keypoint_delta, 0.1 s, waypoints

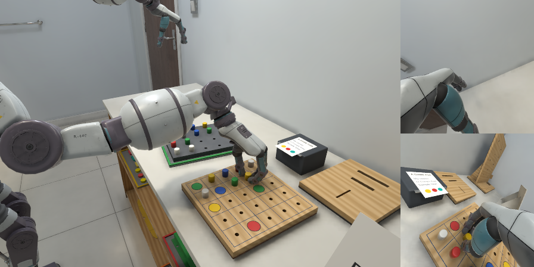R 130 466 618, 0 100 1, 77 1 -64, 15, tips 21 41 153, 34 76 154, 9 78 154. L -140 172 1278, 0 100 0, -77 0 -64, 119, tips 22 14 152, 30 -130 154, 6 -130 154. Camera 512, -1 47 88, 100 3 0

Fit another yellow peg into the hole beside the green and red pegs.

R500500500494499505506499495t500494500i500503500m500504500 L500501500
